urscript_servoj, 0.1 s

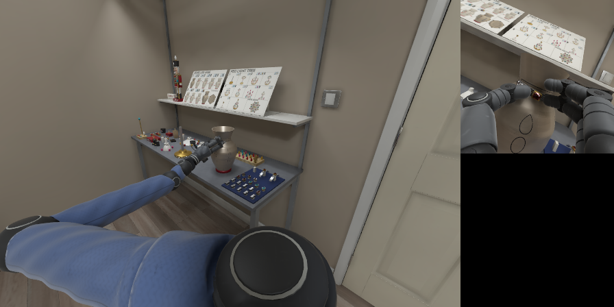R joints 80 -3 99 108 -22 5 -10, 453 -987 966, -27 -92 27, -85 36 37, 21, tips 0 -23 159, 15 21 160, -15 21 161. Torso joints 432. Base. Head -72 22. Camera 84 -94 1285, 28 -88 -38, -95 -31 0
servoj([1.3895, -0.0589, 1.7356, 1.8884, -0.3764, 0.0904, -0.1803])
rq_move(220)
set_thumb([0.000, -0.023, 0.159])
set_index([0.015, 0.021, 0.160])
set_middle([-0.015, 0.021, 0.161])
set_torso([0.432])
set_base([0.000, 0.000, 0.0000])
set_head([-1.2595, 0.3897])

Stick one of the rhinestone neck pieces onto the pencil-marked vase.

servoj([1.3890, -0.0588, 1.7360, 1.8870, -0.3765, 0.0921, -0.1804])
set_thumb([0.000, -0.022, 0.159])
set_index([0.015, 0.020, 0.160])
set_base([0.000, 0.000, 0.0004])
set_head([-1.2579, 0.3901])
